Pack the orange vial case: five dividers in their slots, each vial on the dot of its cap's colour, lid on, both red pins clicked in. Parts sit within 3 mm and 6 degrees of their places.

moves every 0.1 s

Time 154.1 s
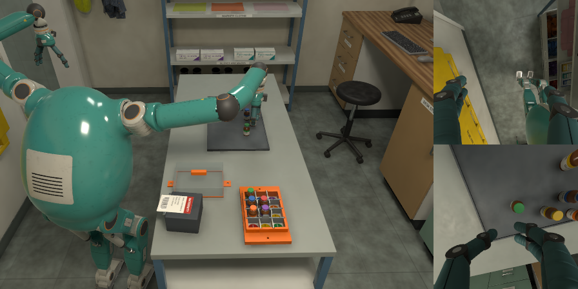C537 R542702562499600500522501598027t500477646i512522646m488522646e508646493 L306661622500600501597500476126t500575645i512426647m488426647e251628577

R504500552501502499500
R504503552501502500500
R505505549500502500500
R504510538
R502512524
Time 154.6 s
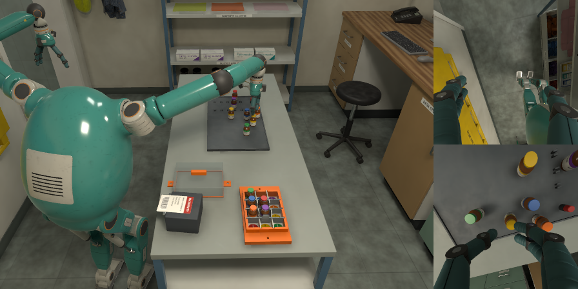C537 R545705586500600499525501597027t500477646i512522646m488522646e503637523 L306661623500600501597500476126t500575645i512426647m488426647e251628577

R501509511501500500500
hold
hold
hold
R500507500
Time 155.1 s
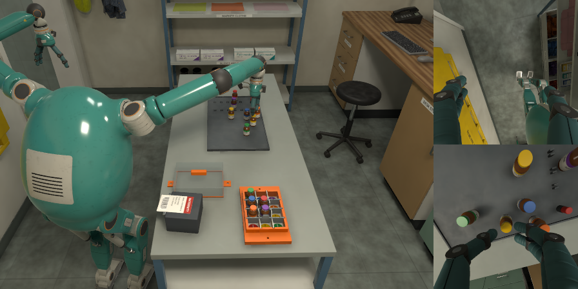C537 R545706588500600500525500597027t500477646i512522646m488522646e503638527 L306661622500600501597500476126t500575645i512426647m488426647e251628577

R500514499
R500516499
R500512499
R500507499
hold
